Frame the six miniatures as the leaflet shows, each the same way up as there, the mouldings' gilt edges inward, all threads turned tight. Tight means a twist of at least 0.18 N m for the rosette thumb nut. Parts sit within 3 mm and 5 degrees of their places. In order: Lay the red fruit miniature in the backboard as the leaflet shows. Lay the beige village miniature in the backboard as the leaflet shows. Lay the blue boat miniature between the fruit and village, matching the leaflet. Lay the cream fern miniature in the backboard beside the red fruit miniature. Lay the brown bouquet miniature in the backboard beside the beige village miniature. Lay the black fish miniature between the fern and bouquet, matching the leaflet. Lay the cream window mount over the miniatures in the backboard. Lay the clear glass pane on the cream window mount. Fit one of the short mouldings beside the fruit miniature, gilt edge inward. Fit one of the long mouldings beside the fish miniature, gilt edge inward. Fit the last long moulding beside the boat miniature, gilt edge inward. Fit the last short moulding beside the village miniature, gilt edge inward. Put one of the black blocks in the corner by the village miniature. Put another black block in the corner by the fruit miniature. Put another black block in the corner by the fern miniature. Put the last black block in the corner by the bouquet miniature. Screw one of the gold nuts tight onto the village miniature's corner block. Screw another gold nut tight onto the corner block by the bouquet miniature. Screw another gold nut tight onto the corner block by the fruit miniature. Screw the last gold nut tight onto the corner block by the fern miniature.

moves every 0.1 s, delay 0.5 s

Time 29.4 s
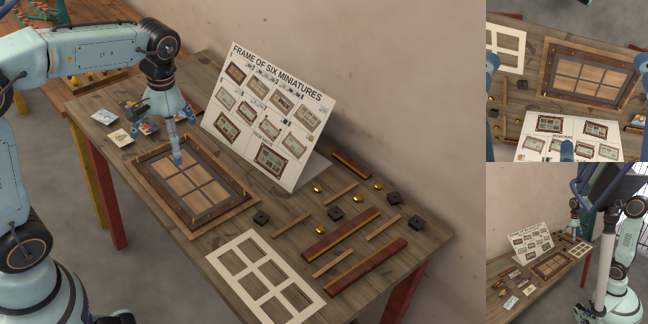C544 R460691465500600499464501593142t500418647i571541647m429541647e394616410

hold
B501502503
B502506511
B504512522
B506519533
B507524543
B509528551
B510532557
B510534561
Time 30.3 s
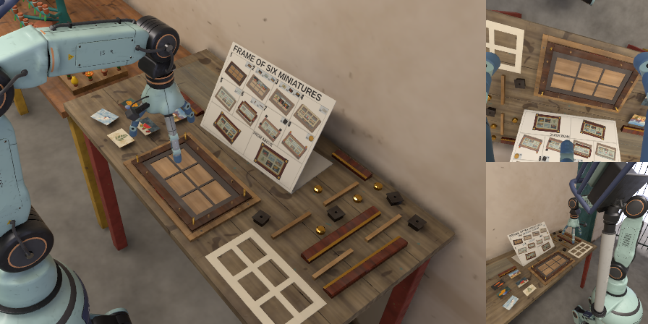C544 R459691468500600499462501593142t500418647i571541647m429541647e394616411

B510535563
B510536564
B510535562
B509533558
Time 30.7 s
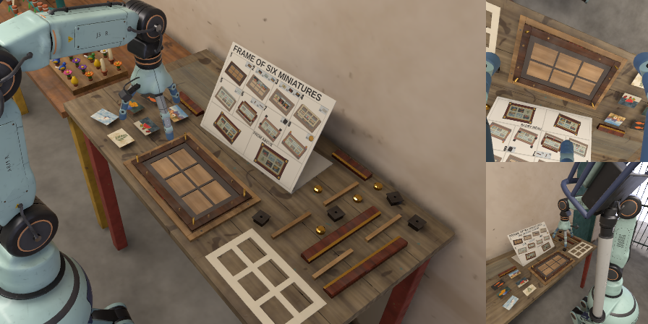C544 R450691488501600499450501587142t500418647i571541647m429541647e394616421

B509529553
B508525546
B506520537
B505515527
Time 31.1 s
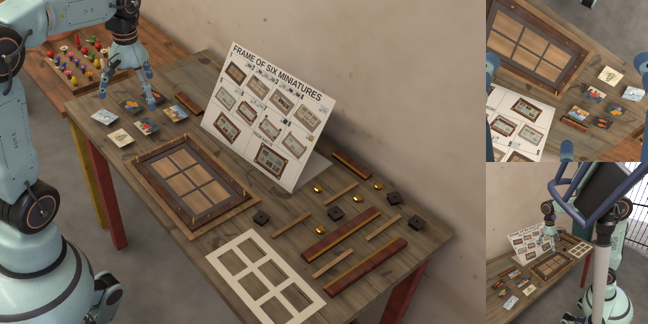C544 R432691513501600499434501575142t500418647i571541647m429541647e390616437

B503509516
hold
hold
R502504501t500502500i498499500m502499500 B500500500
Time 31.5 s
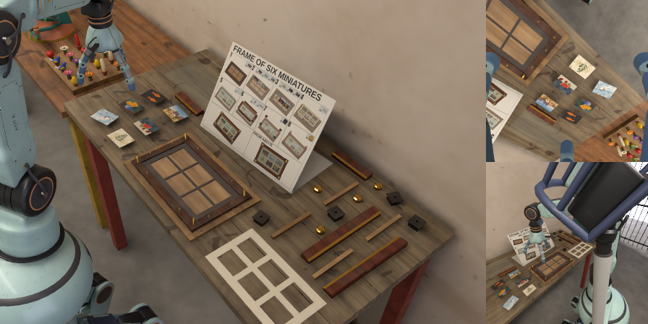C544 R415691531501600499424501564142t500418647i571541647m429541647e384616450

R503509504500501500500t500512500i490494500m510494500
R503514507500502500500i490494500m510494500
R505517509500502500500t500510499i491495499m509495499
R507520509500502500500t500507499i491495499m509495499
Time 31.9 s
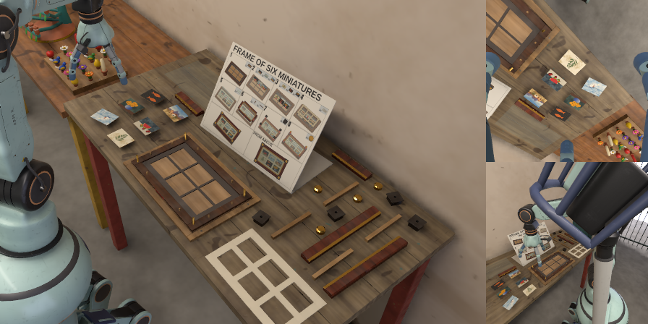C544 R409691535501600499421501561142t500418647i571541647m429541647e382616454

R507522511500503500500t500506500i490495500m510495500
R507523512500503500500t500505500i489494500m511494500
R507524512501503500500t500506500i489494500m511494500
R507525511501503500500t500507500i490494500m510494500
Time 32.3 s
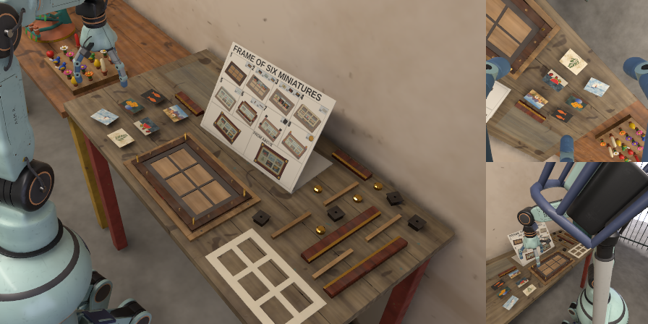C544 R411695537501600499422501563125t500429647i561535647m439535647e382616456

R507525511t500508500i490494500m510494500
R508525512500502499500t500509500i496497500m504497500
R508524512500503499500t500509500i496497500m504497500
R507524511501503500500t500509500i497498500m504498500
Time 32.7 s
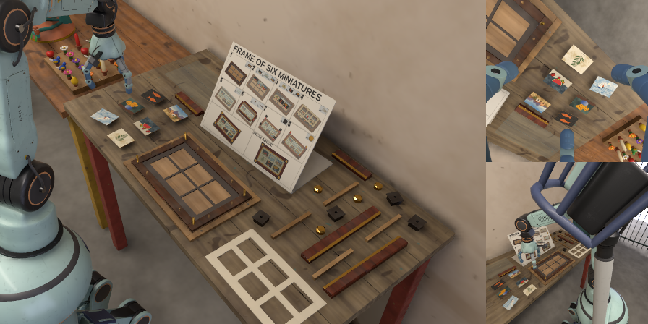C544 R414705542500600499425501566102t500437646i549529647m451529647e385617464

R507524511501503500500t500502500i499499500m501499500
R507524511500503500500t500506500i491495499m509495499
R507524512500503500500i498499500m501499500
R507524512501503500500t500505500
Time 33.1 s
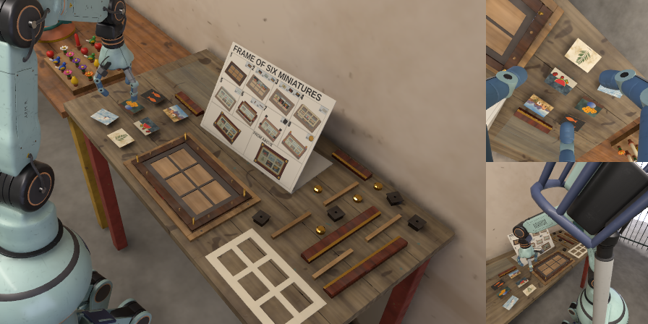C544 R417716547501600499427501568080t500447646i540523647m460523647e388619472

R508525512501503500500
R508524512
R507524512500502500500
R507524511500503500500
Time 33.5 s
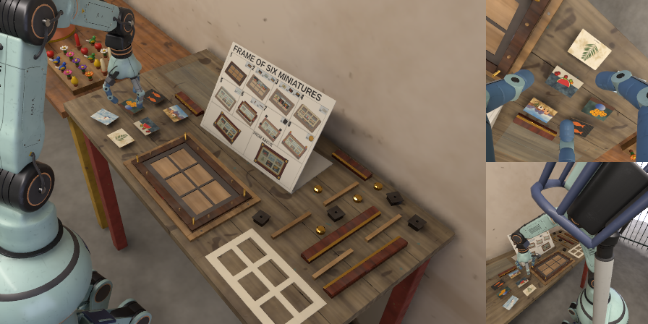C544 R420727552500600499430501572067t500455647i535520646m465520646e392623480

R507524511501503499500
R507524511501503499500
R506522511501502500500
R506519509500502500500
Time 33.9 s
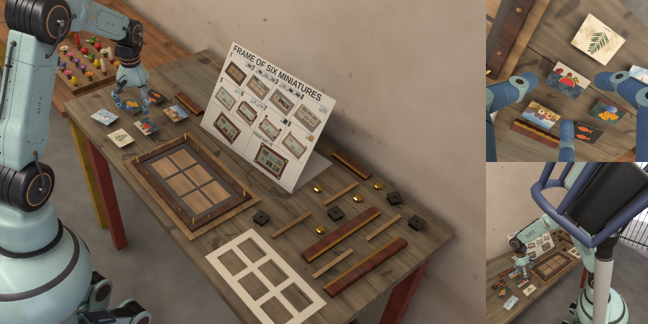C544 R424738557500600499433500574067t500458647i536520647m464520647e395628489

R505515507500502500500
R503511505
R502508503
R502504502
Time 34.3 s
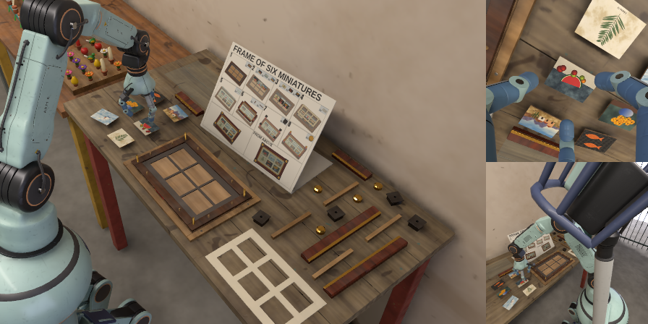C544 R427748562500600500436500577067t500458647i536520647m464521647e399633497

hold
R500500500
hold
R499501500
